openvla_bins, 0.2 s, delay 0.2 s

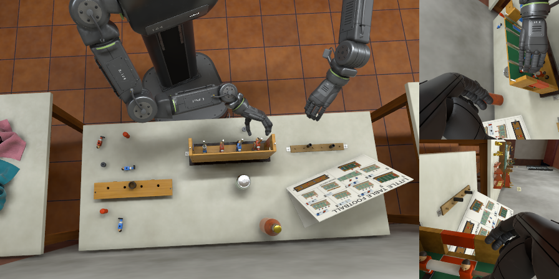R 181 -29 1159, 17 87 47, 99 -14 -10, 50, tips 12 8 105, 17 71 106, 3 70 105, -11 69 102, -23 72 92. L 345 -103 1000, 21 46 86, 79 -60 12, 50, tips 12 -8 104, 17 -71 105, 4 -71 105, -10 -71 102, -23 -73 92. Base. Camera 1946, 0 -21 -98

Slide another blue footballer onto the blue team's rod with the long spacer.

128 128 128 128 128 128 159 128 128 128 128 128 128 128 128 128 128 128 128 128 128 128 128 128 128 128 128 128 161 128 128 128 128 128 128 128 128 128 128 128 128 128 128 128 128 128 128
